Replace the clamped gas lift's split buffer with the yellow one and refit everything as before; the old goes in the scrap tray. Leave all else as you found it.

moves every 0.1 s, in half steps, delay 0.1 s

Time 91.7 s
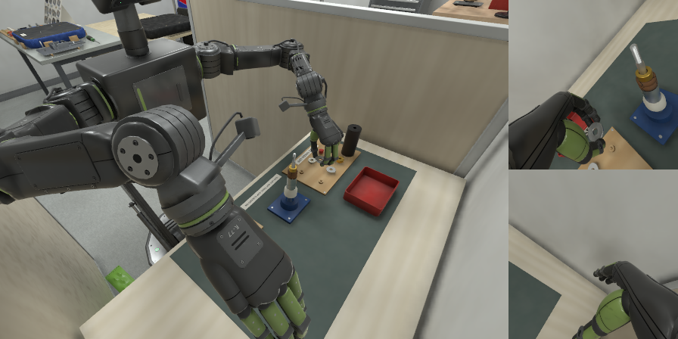C543 R500584283499600500576501435096t515488623i521606624m504606625r487607622l472604602e409554313 L553630400501600498449502586026t515475624i524434624m506433626r490457556l478458551e532583499

L517572515t499491498e496516505
L507554507t499489498e499514498
L499532503
L497510499
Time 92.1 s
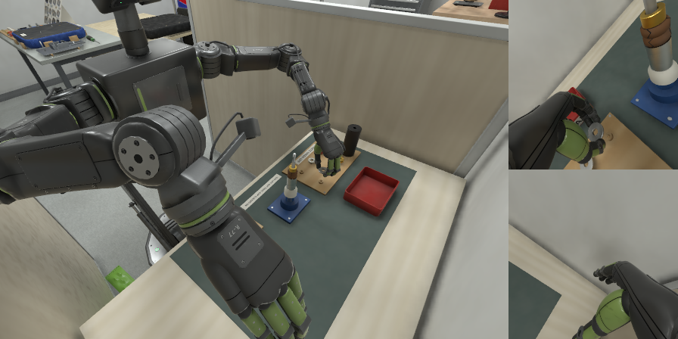C543 R500584282499600500576501435096t515488623i521606624m504606625r487607622l472604602e409554313 L556645403501600498449502586026t515475624i524435624m506433625r490457556l478458551e532585500

hold
hold
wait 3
L499496498
hold
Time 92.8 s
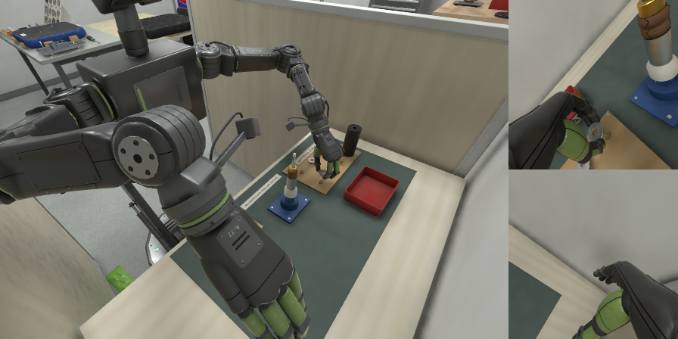C543 R500584282499600500576501435096t515488623i521606624m504606625r487607622l472604602e409554313 L556645403501600498449502586026t515475624i524435624m506433625r490457556l478458551e532586499

hold
hold
L498514501
L497530499
L497534499
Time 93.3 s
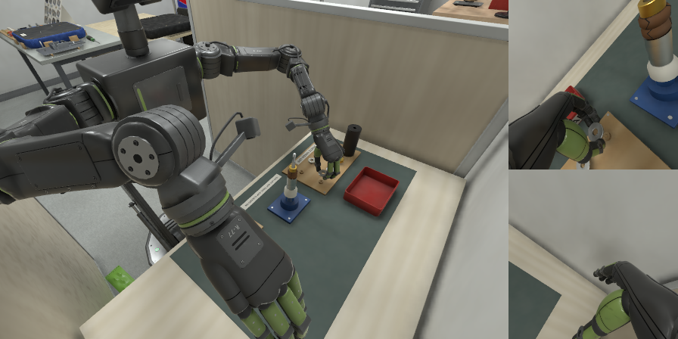C543 R500584283499600500576501435096t515488623i521606624m504606625r487607622l472604602e409554313 L556648403501600498448502586026t515475624i524435624m506433625r490457556l478458551e532587499

L496528500
L497522499
L498516501
L498508501
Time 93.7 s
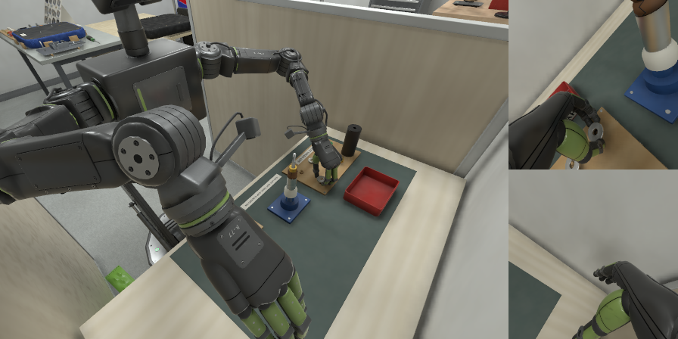C543 R500584282499600500576501435096t515488623i521606624m504606625r487607622l472604602e409554313 L556654403501600498448502586026t515475624i524435624m506433625r490457556l478458551e532589498

hold
hold
L498498501t500494499i500501500m500504498
L498496501t501500500i500501500m500501500
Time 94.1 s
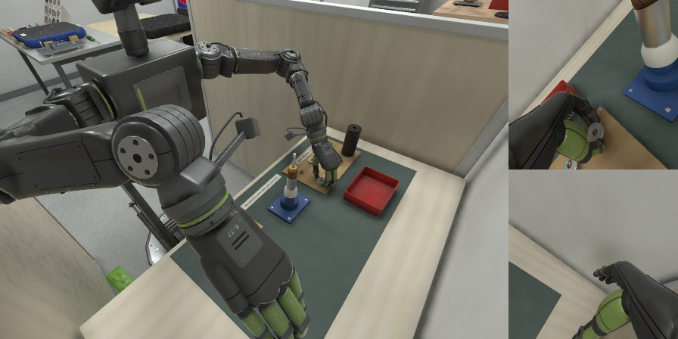C543 R500584282499600500576501435096t515488623i521606624m504606625r487607622l472604602e409554313 L556654403501600498448502586026t514475624i524435624m506433625r490457556l478458551e532589498

Lt500502500i500498500m500498500
L497492499t500504500i500496500m500496500
L497474499t500503500
L497452499t500499500i500501500m500499500
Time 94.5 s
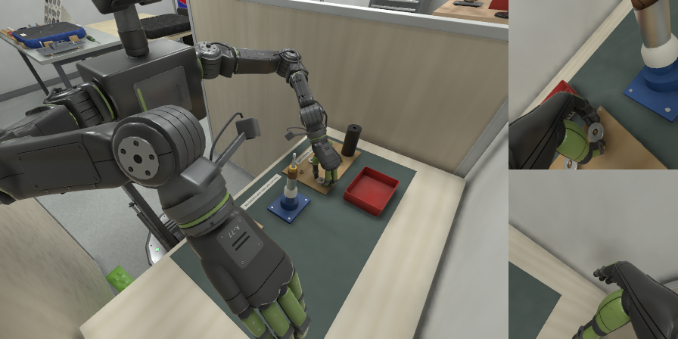C543 R500584282499600500576501435096t515488623i521606624m504606625r487607622l472604602e409554313 L556653403501600498449502586031t515478624i524432625m506430625r490457556l478458551e532588498

L491430494i500501500m500501500r500501502l500501501
L480418487r500502506l501502505
L464416473i500499501r500501504l500501504
L450420463t500499500r501503504l500501503e513476472
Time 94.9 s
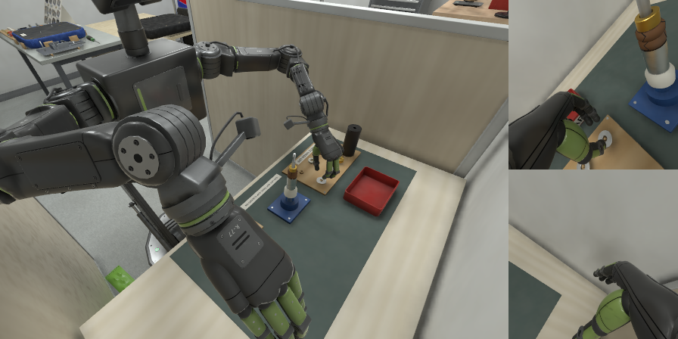C543 R500584283499600500576501435096t515488623i521606624m504606625r487607622l472604602e409554313 L553639401501600498448502586030t515476624i524432625m506430625r490459559l478460554e533584497

L442424459r500501505l501502503e516472461
L442426459
L442426459l501501503
L444424460r500500502
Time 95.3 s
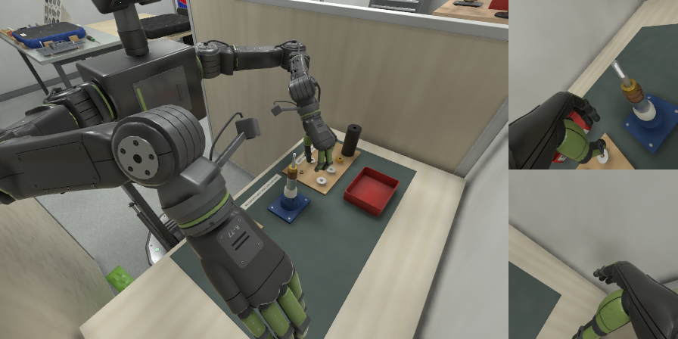C543 R500584282499600500576501435096t515488623i521606624m504606625r487607622l472604602e409554313 L542623392501600498448502586030t515476624i524431626m506431625r490460565l479462557e536579488

L444424460i500499500r500500501
L444432460l500499501
L448456464
L454488470
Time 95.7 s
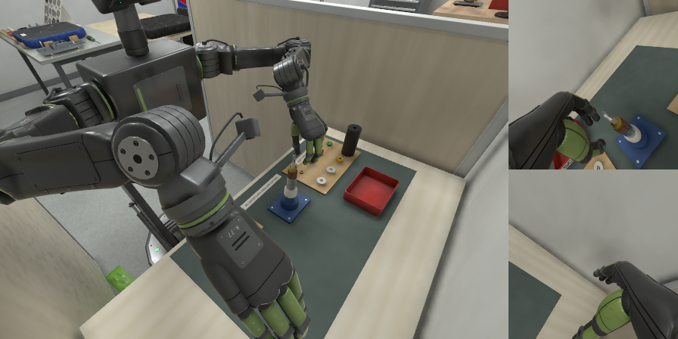C543 R500584282499600500576501435096t515488623i521606624m504606625r487607622l472604602e409554313 L530608383501600498448502586030t515476624i524431626m506431625r490460566l479461559e538574476

L472522482
L491544497
L499540503
L499526503t500494500i500507500m500506500e499510503
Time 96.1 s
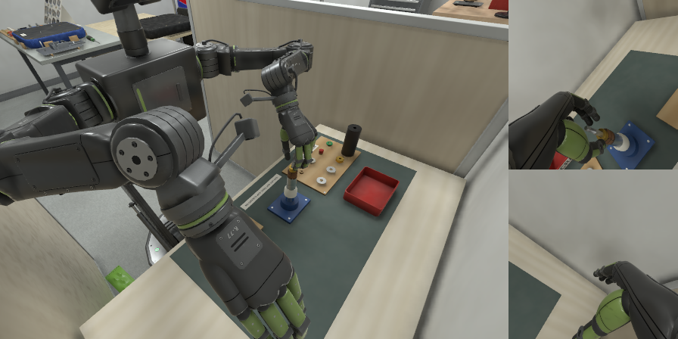C543 R500584282499600500576501435096t515488623i521606624m504606625r487607622l472604602e409554313 L525612379501600498448502586030t515476624i524430626m506431625r490460566l479461559e538576473

L498512501t500498500i500503500m500501500e500498500
L498504501t500494499i500504499m500503499r500500499l500500499
Lt500496500i500506500m500505500r500499500l501500500
L501496502i500505500m500504500r500500501
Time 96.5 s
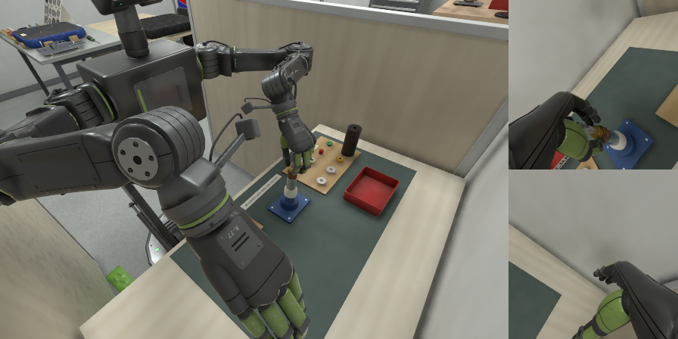C543 R500584282499600500576501435096t515488623i521606624m504606625r487607622l472604602e409554313 L525617379501600498448502586022t515471624i524435625m506434625r490460566l478461559e538577473

Lt500497500i500504500m500504500r500500501l500500501
Lt500499500m500500499
Lt500495498i499502499m500502499r500500498l500500499
Lr500500497l501500497
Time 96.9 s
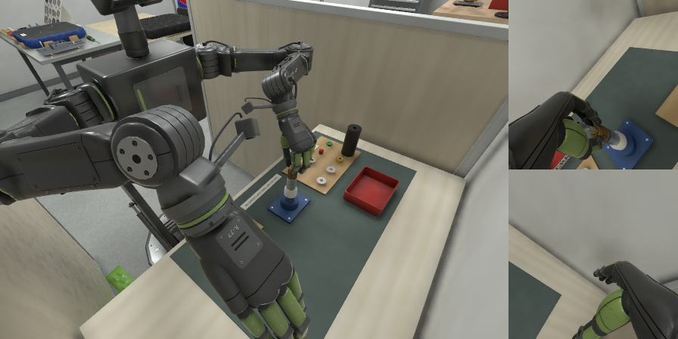C543 R500584282499600500576501435096t515488623i521606624m504606625r487607622l472604602e409554313 L526616379501600498448502586016t515469624i524440625m506437625r490460566l478461560e538577474

Li500502500m500503500
L499500503t500495499i500503499m500503499r500500497l501500497
Lt500494499m500504499r500500497
Ll500500498
